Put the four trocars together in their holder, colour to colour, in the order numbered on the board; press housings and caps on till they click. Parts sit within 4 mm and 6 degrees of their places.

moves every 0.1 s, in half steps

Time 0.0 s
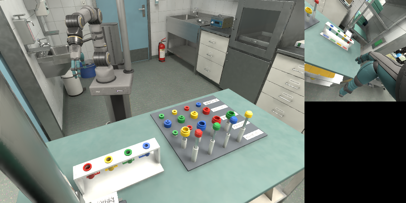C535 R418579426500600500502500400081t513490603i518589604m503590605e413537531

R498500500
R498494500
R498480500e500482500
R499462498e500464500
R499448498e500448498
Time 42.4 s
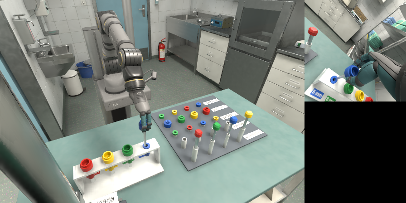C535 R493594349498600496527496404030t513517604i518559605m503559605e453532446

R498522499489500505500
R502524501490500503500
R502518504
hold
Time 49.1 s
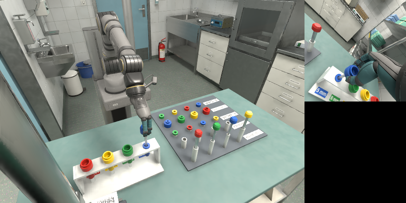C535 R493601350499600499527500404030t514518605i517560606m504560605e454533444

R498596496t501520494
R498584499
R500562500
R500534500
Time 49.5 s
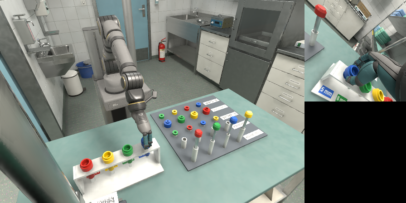C535 R493616350499600501527501404030t514518604i517560606m503560605e456536440

R500514500
hold
hold
hold
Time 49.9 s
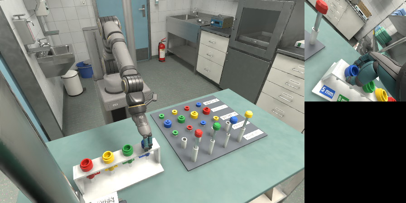C535 R493618350500600501527501404030t514518604i517560606m503560605e456537439

R498498499t500515497i500489497m501495499
R498492499t500505499i500496499m500498499
R498482499t500499500i500501500m500501500
R502468501
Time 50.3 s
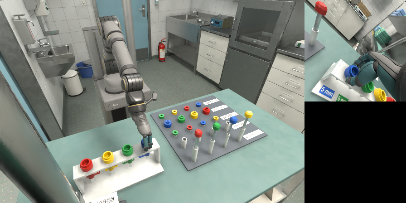C535 R493616350500600501527501404033t513516604i518561606m503561605e456536440

R508446506500498500500t501499500i499502500m500502500
R519430514500496500500t500498500i500502500m500503500
R549436535500488500500t500495500i500507500m500506500
R578460556500478500500t500492500i500509500m500508500
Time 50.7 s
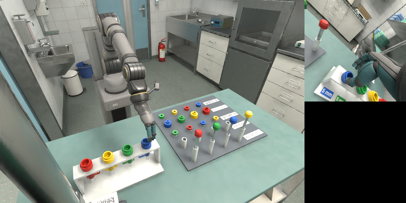C535 R498606353500600500531501405041t513512604i517566606m503565605e455534443

R599494574500472500500t500494500i500507500
R606522582500470500500
R604542585501470498500
R600554587501470498500
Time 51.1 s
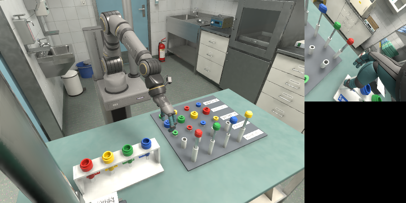C535 R515610367499600500547501411050t513508604i517571606m503570605e458533447

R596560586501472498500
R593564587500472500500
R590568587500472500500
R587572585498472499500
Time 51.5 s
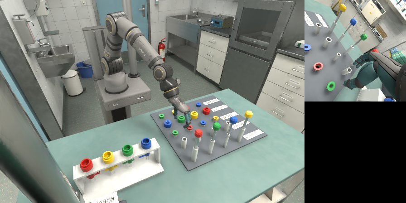C535 R531620381499600500560500420050t513508604i517571606m503570605e463534448

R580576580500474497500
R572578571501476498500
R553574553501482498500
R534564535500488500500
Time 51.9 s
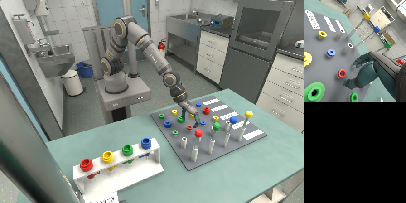C535 R543633393500600500570500429050t513508604i517571606m503570605e472538448

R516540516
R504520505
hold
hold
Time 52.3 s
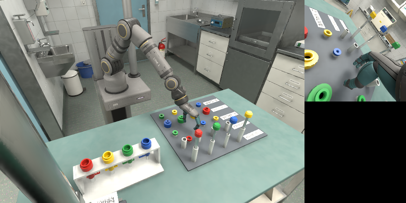C535 R544637394500600500571500430050t513508604i517571606m503570605e476540448

hold
R484488484
R471476469
R458466455
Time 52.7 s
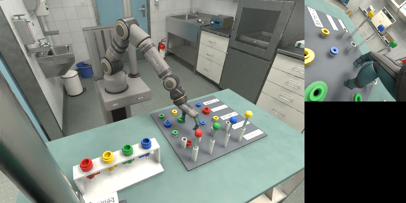C535 R541635391500600500571500430050t513508604i517571606m503570605e474540447

R455464453
R454464454
R456466456
R468474469
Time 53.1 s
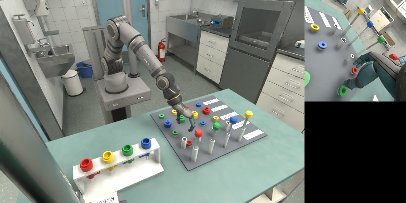C535 R534629384500600500571500430050t513508604i517571606m503570605e465538443

R483486483
hold
hold
hold
R504486491500502500500
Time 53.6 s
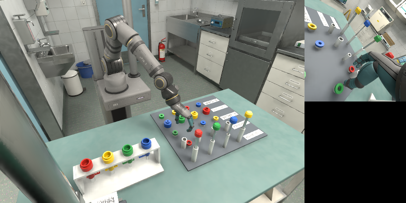C535 R533628383500600500571500430050t513508604i517571606m503570605e463537442

R508476481500504500500
R521482461500510500500e510516480
R529506447501512498500e526532467
R528536444501514498500e538544461
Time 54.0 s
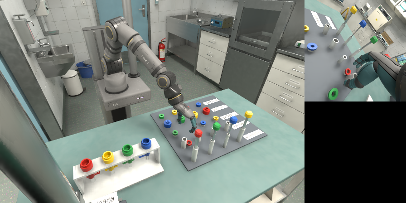C535 R536626378500600500568500427050t513508604i517571606m503570605e465539439

R521556451500512500500
R510560465
R504552478500506500500
R501532488
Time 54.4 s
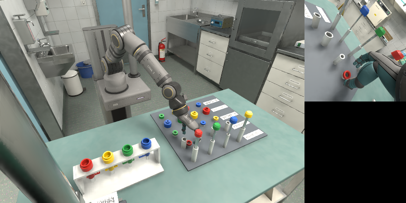C535 R539635371500600501564501423050t513508604i517571606m503570605e471546434

hold
hold
hold
R499516502t500504500i501499500m500497500
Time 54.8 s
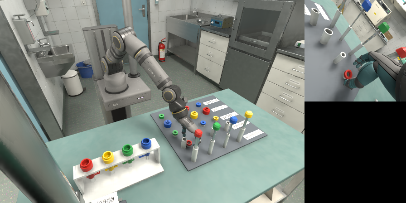C535 R539637370500600501563500423050t513508604i517571606m503570605e472548434

R499530502t500509500i501493500m500492500
R499534502t500513500i500489500m500488500
R498522499t499512500i500488500m500488500
Rt500510500i500487500m500489500
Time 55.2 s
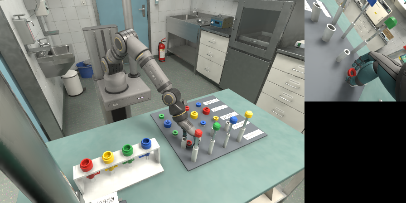C535 R539642371500600501563500423028t513519605i518561606m503559605e474549433

R498502499t500503500i500493500m500494500
Rt500499500i500498500m500499500
Rt500504499i500498499m500499499
Rt500506499
